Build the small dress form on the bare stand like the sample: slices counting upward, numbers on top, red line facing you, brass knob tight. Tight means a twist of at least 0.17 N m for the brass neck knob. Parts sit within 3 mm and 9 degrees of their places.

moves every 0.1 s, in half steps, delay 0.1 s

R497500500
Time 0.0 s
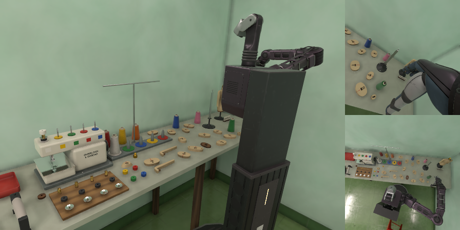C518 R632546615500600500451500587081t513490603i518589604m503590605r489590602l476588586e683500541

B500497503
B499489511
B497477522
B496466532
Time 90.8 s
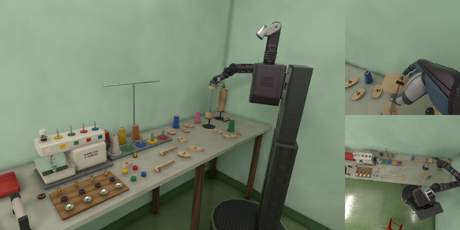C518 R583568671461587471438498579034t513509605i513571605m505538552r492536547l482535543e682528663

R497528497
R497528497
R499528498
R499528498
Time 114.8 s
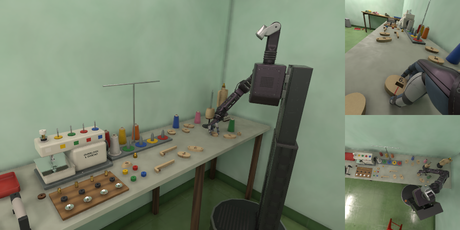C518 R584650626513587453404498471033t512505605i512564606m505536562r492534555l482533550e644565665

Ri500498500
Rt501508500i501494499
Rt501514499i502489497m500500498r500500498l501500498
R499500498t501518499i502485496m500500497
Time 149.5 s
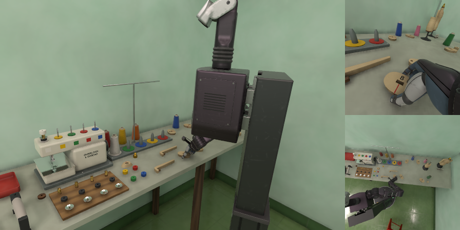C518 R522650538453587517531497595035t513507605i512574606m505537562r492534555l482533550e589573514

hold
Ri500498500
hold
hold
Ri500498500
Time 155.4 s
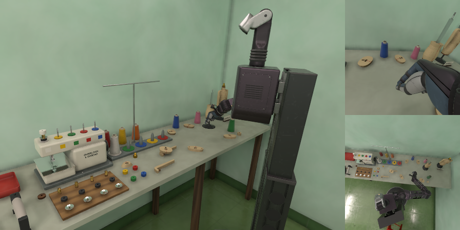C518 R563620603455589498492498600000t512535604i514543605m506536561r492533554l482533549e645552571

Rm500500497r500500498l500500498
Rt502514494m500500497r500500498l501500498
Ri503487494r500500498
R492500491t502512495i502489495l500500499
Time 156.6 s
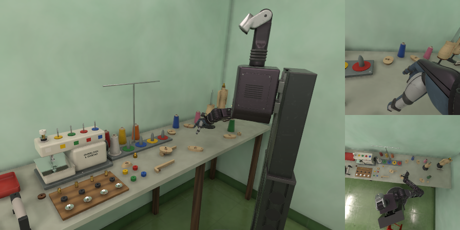C518 R538627577448586503490490599051t512495604i512581606m506536562r492534555l482533550e630584560

R415520410504496507500e430580436
R415520410504496507500t501501500e430574426
R416520411505494509500t501501501i500503499e432570408
R415520410507494508500e431558406
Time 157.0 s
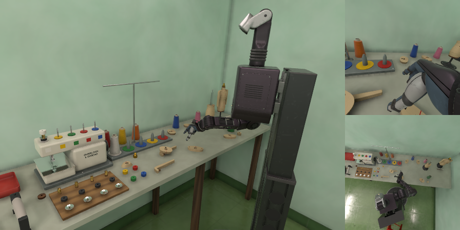C518 R521631559444583504487487598050t512495604i513580606m506536562r492534555l482533550e616599544

R416522411507496508500i500503499e427542420
R420524418505496506500e429528437
R434528441502498506500e441518454
R451526463501498504500
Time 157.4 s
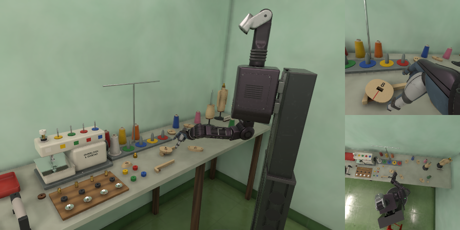C518 R506635544440580506486482597050t513495605i513579607m506536562r492534555l482533550e604605532

R474516483
hold
hold
hold
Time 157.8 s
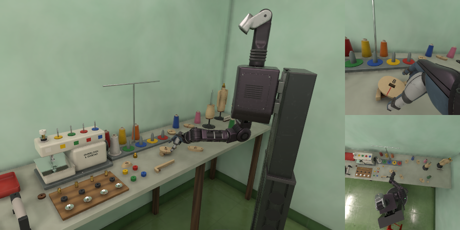C518 R501637541439579506485482597050t513495605i513579607m506536562r492534555l482533550e598607528

hold
hold
R502502499
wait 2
R499500498
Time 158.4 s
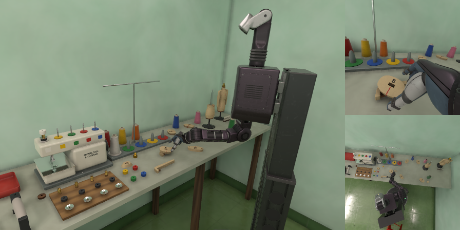C518 R502638541439579506485482597050t513495605i513580607m506536562r492534555l482533550e599607528

hold
Rt500502500
R484514500t500504500i500501499
R466532506500502500500i500501499
R461538507t500504500i500501499
R469532504t500504500i500503499
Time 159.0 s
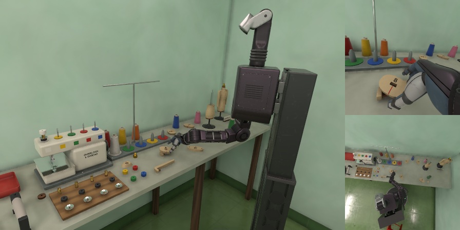C518 R499641542439579506486482597046t513499605i513578607m506536562r492534555l482533550e596607528

R484520500i500503498e481498503
R494508500500500503500t500503500i500508498e492498512
Rt500503500e499498517
R502500499500500503500e500498518
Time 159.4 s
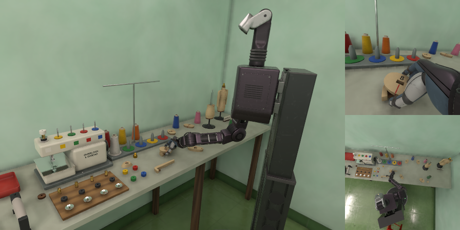C518 R495645543438578506486482597042t513503605i513580607m506536562r492534555l482533550e591607529

R500500497500500503500t500503500
R502500499500498503500t500503500
R499500498500498503500
R500500497500500503500t500498500
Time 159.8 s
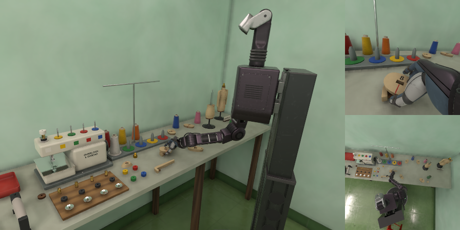C518 R495645543437577506486482597041t513506605i513583606m506536562r492534555l482533550e591606531

R500500497500500503500t500503500i500497501m500500499l500500499
Rt500502500i500498500m499500500l500499500
hold
Rt500501500i500500499m500500501
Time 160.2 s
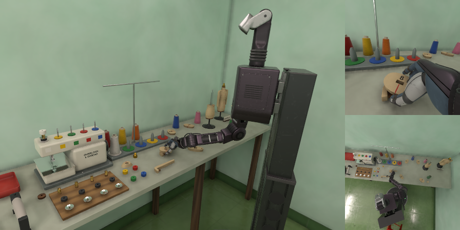C518 R495645543436576505486482597037t513508605i513579607m505536562r492534555l482533550e592606531

Rt500501500i500502499
Rt500501500i500503499
Rt500502499i500504498
Rt500502500i500508498
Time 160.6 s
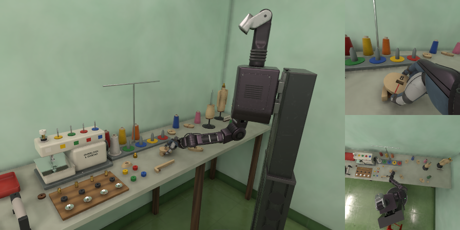C518 R495645543436576505486482597035t513509605i513577607m505536563r492534555l482532550e592606531

Rt500503500
Rt500504500
hold
Rt500503500
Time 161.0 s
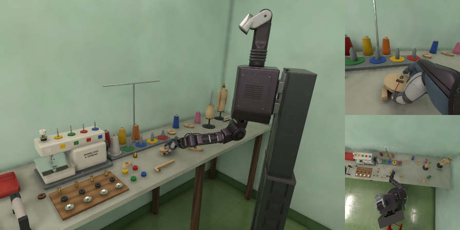C518 R495645543436576505486482597034t513513604i513583606m505536563r492534555l482532550e592606531

hold
Rt500502500
hold
Ri500497501m500500499
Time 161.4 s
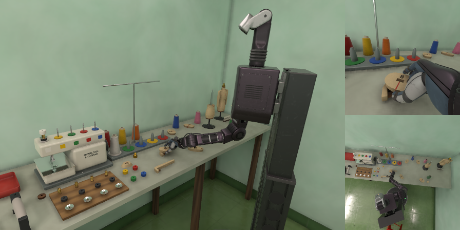C518 R495645543436576505486482597032t513515605i513583606m505536563r492534555l482532550e592606531

Rt500499500i500500499m500500499
Rt500502500i500498499m500501500
Ri500499499
Rt500498500i500504499
R499500498t500504499i500499500m500499499l500501499
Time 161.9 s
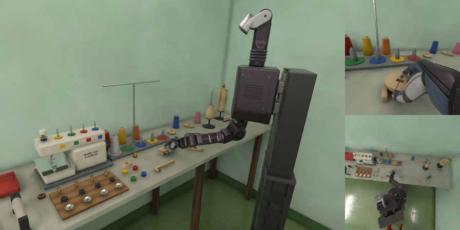C518 R495645543436576505486482597031t513515605i513580606m505537562r492534555l482532550e592606531

Rt500510498i500492501m500500497r500500498l501500498
Rt500514498i500487502l501500498
Rt501513498m500500497r500500497l501500498
Rm500500497l500500498
Rt501513497r500500498l500500498
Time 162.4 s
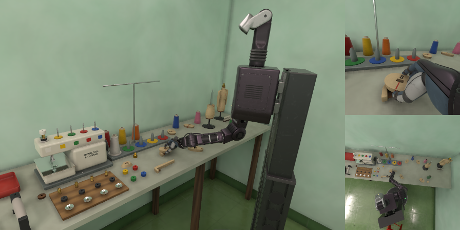C518 R495645543436576505486482597029t513516604i513578607m505537559r492534553l483533548e592606531

Rm500500497r500500498l500500498
R499492498r500500498
R499482498m500500498r500500498l500501498
R500476500m500500498r500500498
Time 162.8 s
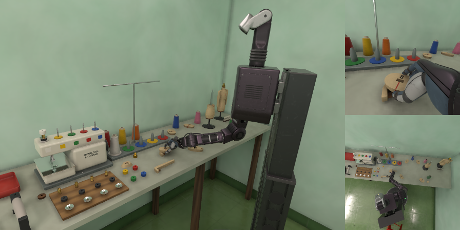C518 R495645543436576505486482597029t513516604i513578607m505537556r492533550l482533546e592606531

R502476499
R500482497
Rm500501499r499501499l500501499
hold
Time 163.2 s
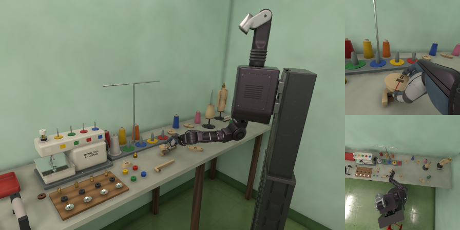C518 R495640543436576505486482597029t513517604i513578607m505537554r492533549l482534544e593606531

hold
hold
R514500522500488500500t501512498r500501499
R531500545498476501500t501513498i500489501e551478573
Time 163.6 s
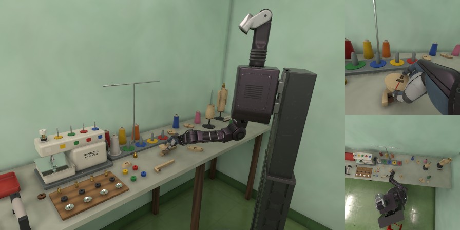C518 R495640543436576505486482597029t513517604i513578607m505538553r491534548l482535543e593606531

R544500562498466501500t500505499i500495499r500501499e565466598
R547502563497464500500t499496502i500513497m500499509r500499508l500498507e564454600
R546500561497464500500t499495502i500513497e559448597
R530500540500476500500t499497502i500507498m500499507e538460565
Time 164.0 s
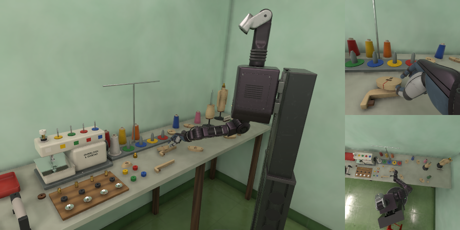C518 R502640553436576491467483593012t514529602i513569607m505537555r492535549l482534545e604600547

R513498518500490500500t500500501i500498499e517480528
Rt500502501i500495500
Rt500503500i500494500
Rt500504500i500494500
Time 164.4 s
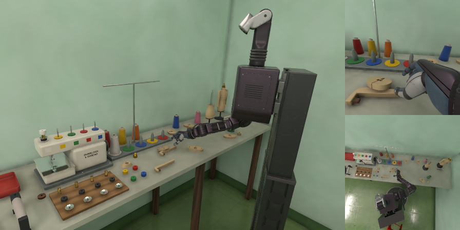C518 R506640558437576484457483589017t513526605i513574605m505536562r491534555l482533550e609595556

Rt500504500i500495500
Ri500495500
Rt500504500i500495500
Rt500504500i500495500
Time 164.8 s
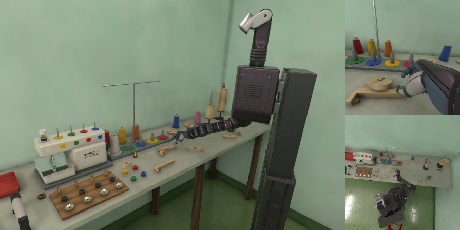C518 R506640558437576484458483589009t513530605i513568605m505536562r491534555l482533550e609595556

Rt500504500i500495500
Rt500504500i500495500
Rt500504500i500496500
Ri500495500
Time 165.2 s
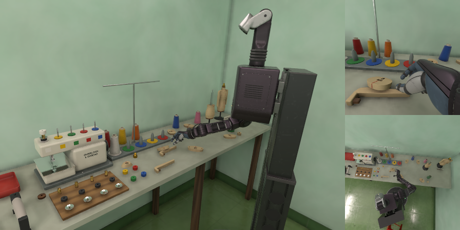C518 R506640558437576484458483589001t513535605i513561605m505536562r491534555l482533550e608595556

Ri500496500
Ri500495500
Ri500495500
Ri500495500
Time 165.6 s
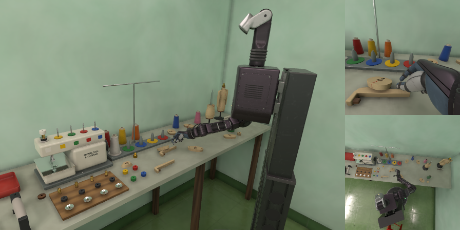C518 R506640558437576484458483589000t513537605i513555605m505536562r491534555l482533550e608595556

Rt499499500i500495500
R493494501496502493500t500481500i500508500
R484484503490508480500t500469500i500522500
R480480504485510474500t500467499i499526500
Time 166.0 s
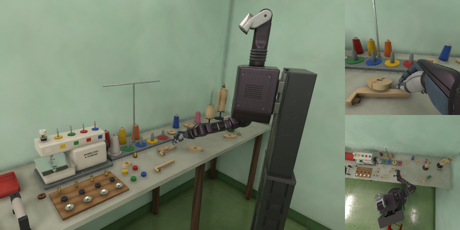C518 R506640558439578484458486590006t513528605i513556606m505536562r491534555l482533550e606594558

R483482502486508475500
R487486501490504480500i500508499
R487488501490504482500
R489488502490504482500
